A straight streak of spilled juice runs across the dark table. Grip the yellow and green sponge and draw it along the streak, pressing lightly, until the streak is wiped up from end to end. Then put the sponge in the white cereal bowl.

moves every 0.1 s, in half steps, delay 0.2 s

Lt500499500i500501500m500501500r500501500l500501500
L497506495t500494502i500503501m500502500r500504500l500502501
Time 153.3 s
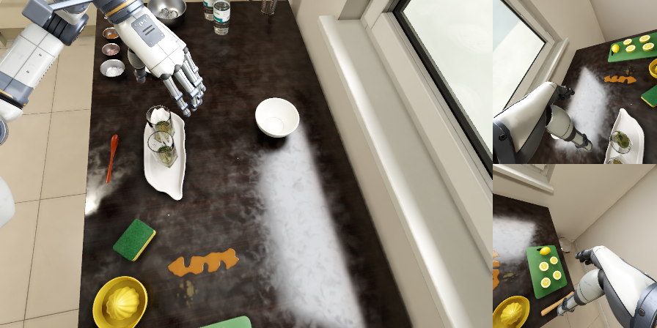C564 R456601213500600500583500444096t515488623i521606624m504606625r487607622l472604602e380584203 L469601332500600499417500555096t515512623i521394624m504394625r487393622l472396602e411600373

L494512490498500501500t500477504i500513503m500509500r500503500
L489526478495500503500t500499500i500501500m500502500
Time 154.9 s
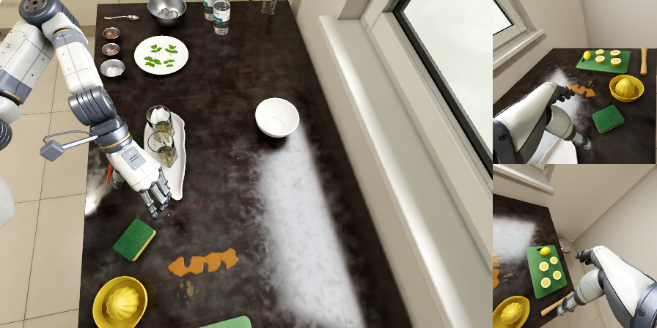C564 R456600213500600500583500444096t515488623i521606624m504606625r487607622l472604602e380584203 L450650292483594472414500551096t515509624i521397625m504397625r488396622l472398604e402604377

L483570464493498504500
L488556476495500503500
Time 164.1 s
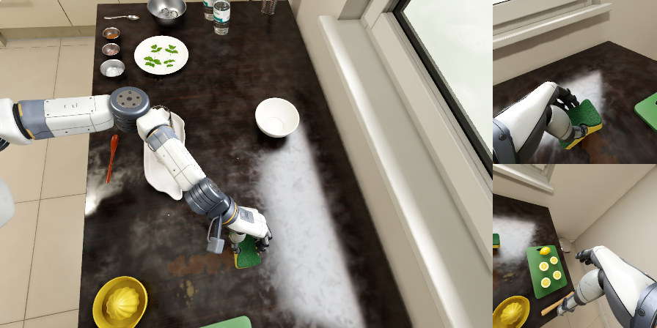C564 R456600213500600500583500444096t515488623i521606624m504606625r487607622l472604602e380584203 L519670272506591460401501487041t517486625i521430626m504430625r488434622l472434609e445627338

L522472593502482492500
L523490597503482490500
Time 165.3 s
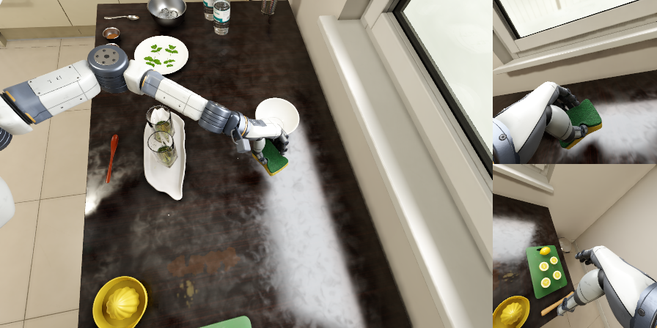C564 R456600213500600500583500444096t515488623i521606624m504606625r487607622l472604602e380584203 L534661336539589476417522449041t517486625i521430626m504430625r488434622l472434609e432620360

L525502598506482491500
L525502598506480491500
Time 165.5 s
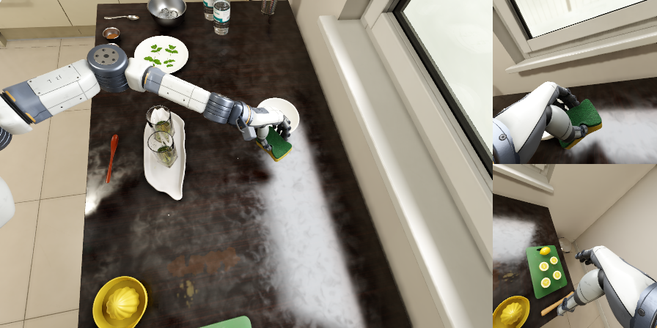C564 R456600213500600500583500444096t515488623i521606624m504606625r487607622l472604602e380584203 L537661347543588481422526443041t517486625i521430626m504430625r488434622l472434609e431620360

L524502587506482491500
L520500578506484493500
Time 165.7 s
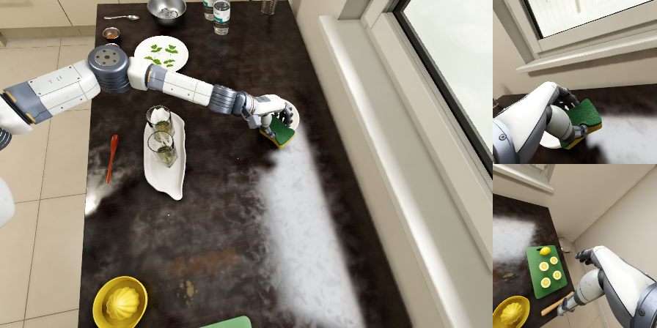C564 R456600213500600500583500444096t515488623i521606624m504606625r487607622l472604602e380584203 L540661358547587486427530439041t517486625i521430626m504430625r488434622l472434609e432621360

L514500554505488495500
L510500534
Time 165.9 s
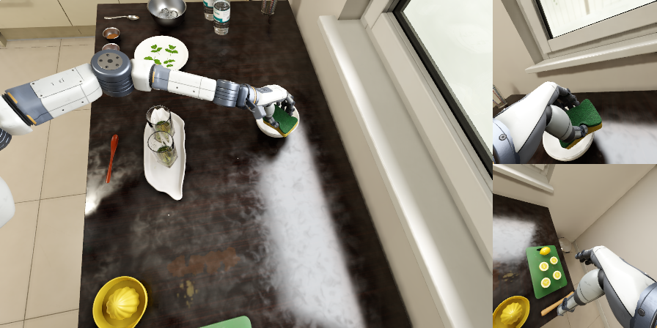C564 R456600213500600500583500444096t515488623i521606624m504606625r487607622l472604602e380584203 L542661368550586491432533435041t517486625i521430626m504430625r488434622l472434609e433622359

L505500514
L501500504501498498500
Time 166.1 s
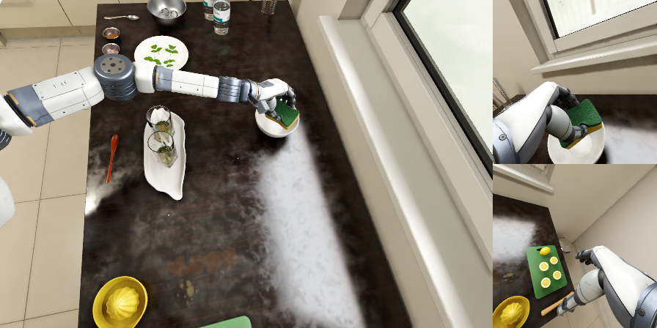C564 R456600213500600500583500444096t515488623i521606624m504606625r487607622l472604602e380584203 L544661373551586495435535433041t517486625i521430626m504430625r488434622l472434609e434623357

hold
hold
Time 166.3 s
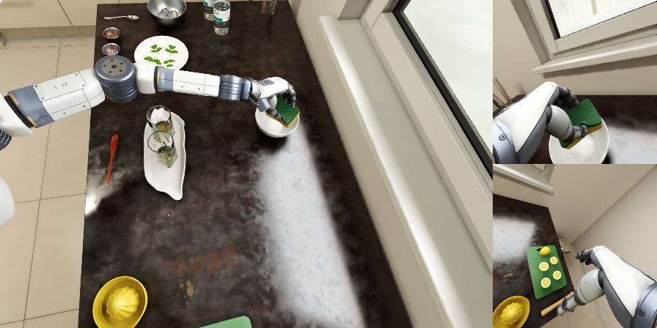C564 R456600213500600500583500444096t515488623i521606624m504606625r487607622l472604602e380584203 L544661375552585495435535433041t517486625i521430626m504430625r488434622l472434609e435623356

L498510506
L497524512
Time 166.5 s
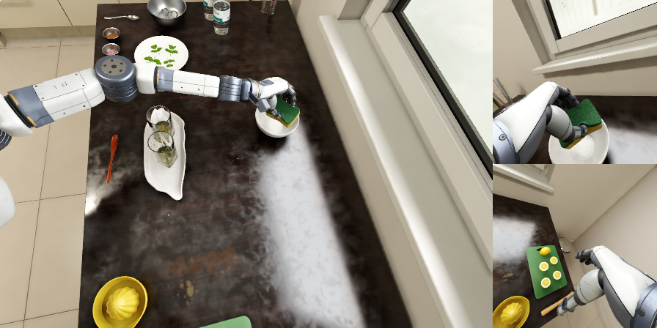C564 R456600213500600500583500444096t515488623i521606624m504606625r487607622l472604602e380584203 L544661375552585496436536433041t517486625i521430626m504430625r488434622l472434609e435623356

L497544512e504506493
L497558510
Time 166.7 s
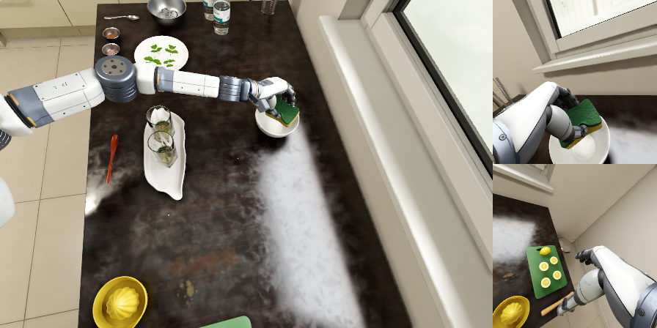C564 R456600213500600500583500444096t515488623i521606624m504606625r487607622l472604602e380584203 L544662376552585496436536433041t517486625i521430626m504430625r488434622l472434609e435623356

L498560506
L499560502
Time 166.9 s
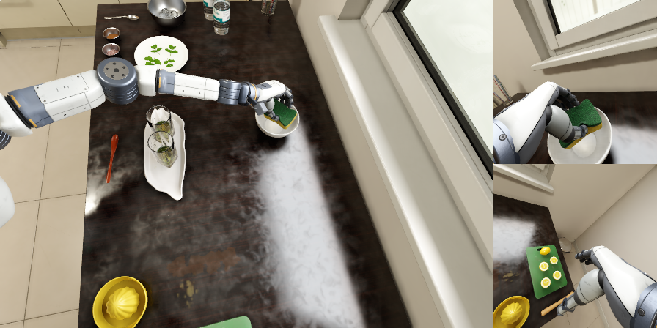C564 R456600213500600500583500444096t515488623i521606624m504606625r487607622l472604602e380584203 L543668377552585496435536433041t517486625i521430626m504430625r488434622l472434609e435624355

L500544500
L500528500
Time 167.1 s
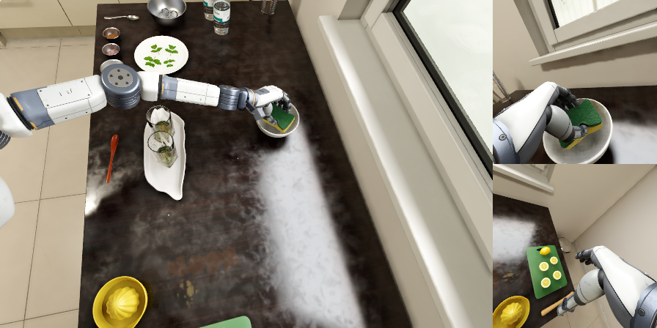C564 R456601213500600500583500444096t515488623i521606624m504606625r487607622l472604602e380584203 L543675377552585496435536433041t517486625i521430626m504430625r488434622l472434609e436627353

L500514500
L501506498499500502500
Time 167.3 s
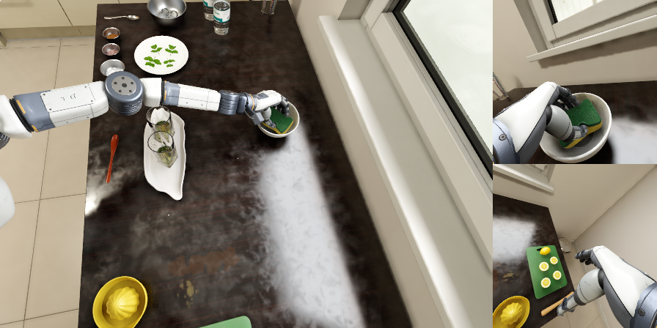C564 R456601213500600500583500444096t515488623i521606624m504606625r487607622l472604602e380584203 L543679377552585496435536433041t517486625i521430626m504430625r488434622l472434609e438629351

hold
hold
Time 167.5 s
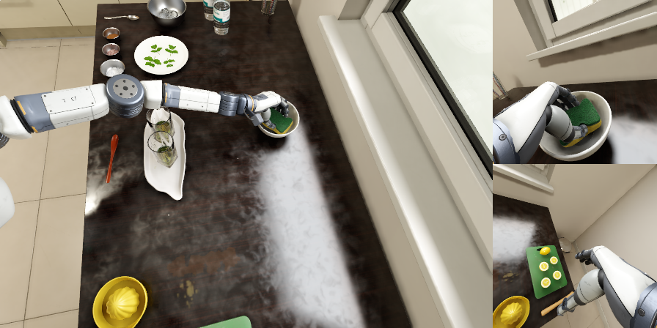C564 R456600213500600500583500444096t515488623i521606624m504606625r487607622l472604602e380584203 L543680377552585496435536433041t517486625i521430626m504430625r487434622l472434609e438630349

hold
Lt498498500i500497500m500496500r500496500l500495501
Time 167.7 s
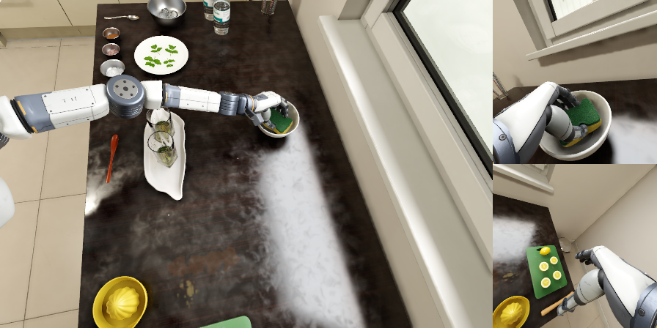C564 R456601213500600500583500444096t515488623i521606624m504606625r487607622l472604602e380584203 L543680377552585495435536433041t517485625i521430626m504430625r487434622l472434609e438630349

Lt498505500i500488500m500488500r500485500l500485501
Lt498509500i500483500m500483500r500479499l499479499
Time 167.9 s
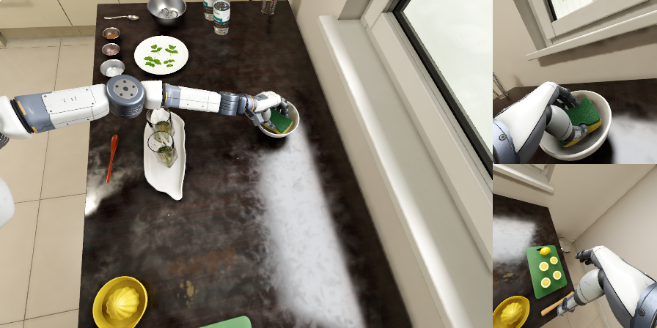C564 R456601213500600500583500444096t515488623i521606624m504606625r487607622l472604602e380584203 L543680377552585495435536433041t517486625i521430626m504429625r487433622l472433610e438630349

Lt499509500i500485500m500485500r500483499l501484499
Lt499507499i500491499m500492499r500489499
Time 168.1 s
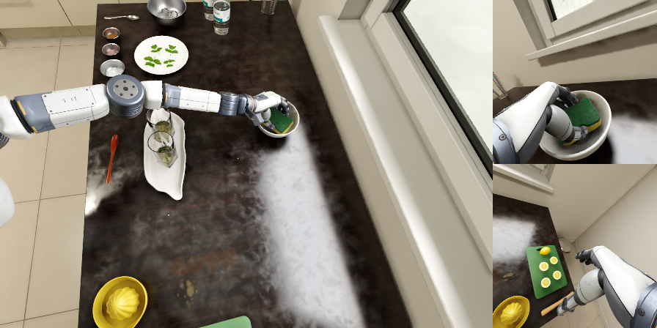C564 R456601213500600500583500444096t515488623i521606624m504606625r487607622l472604602e380584203 L543680377552585495435536433053t516489625i521421626m504421626r487423623l472423611e438630349

Lt500503500i500497500m500498500r500497500
Lt500501500i500501500l500497499
